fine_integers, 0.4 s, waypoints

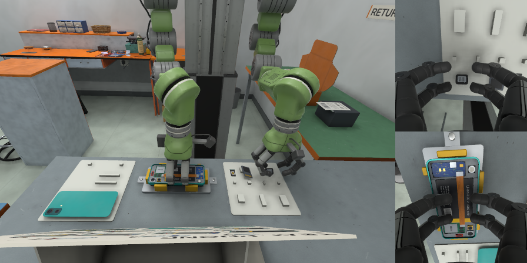R 492 -110 37, 0 0 -100, 100 -2 0, 26, tips 18 -20 131, 18 22 131, -18 22 131, -18 -22 131. L 472 169 33, 8 4 -100, 2 -100 -4, 29, tips 18 23 131, 18 -22 131, -18 -23 131, -18 22 130. Base. Camera 861 -71 440, -82 2 -57, 0 100 3
49219,-10963,3688,22391,21977,-20,2570,1843,-1995,13070,1842,2176,13057,-1842,2178,13068,-1842,-2183,13059,47209,16872,3303,-31018,-285,-1234,2865,1842,2256,13085,1842,-2209,13052,-1842,-2260,13069,-1842,2234,13048,0,0,0

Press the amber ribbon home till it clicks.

49617,-10941,3662,22272,21961,190,2526,1843,-2091,13095,1842,2048,13064,-1842,2050,13075,-1842,-2056,13066,47208,16865,3346,-31094,-307,-1427,2890,1842,2220,13005,1842,-2261,13061,-1842,-2199,12970,-1842,2239,13048,-26,-16,1
